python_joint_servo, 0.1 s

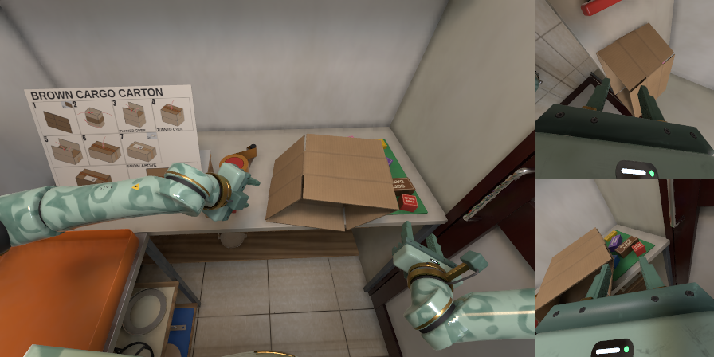R joints 66 56 -126 124 11 -119 0, 405 -321 177, 91 -31 -29, -38 -90 -22, 50. L joints 56 43 -77 123 50 -75 -20, 452 82 226, 58 -37 -73, 60 -42 68, 50. Torso joints 457. Base. Head 5 49. Camera 110 7 672, 66 6 -75, 9 -100 0
right.servo_j([1.150, 0.977, -2.205, 2.173, 0.200, -2.070, 0.008])
right.gripper.move(0.050)
left.servo_j([0.979, 0.750, -1.345, 2.154, 0.872, -1.301, -0.353])
left.gripper.move(0.050)
torso.move(0.457)
base.move(0.000, 0.000, 0.000)
head.move(0.087, 0.847)

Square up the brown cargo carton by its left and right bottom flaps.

right.servo_j([1.083, 0.946, -2.204, 2.108, 0.108, -2.093, 0.102])
left.servo_j([0.924, 0.696, -1.427, 2.131, 0.555, -1.299, -0.474])
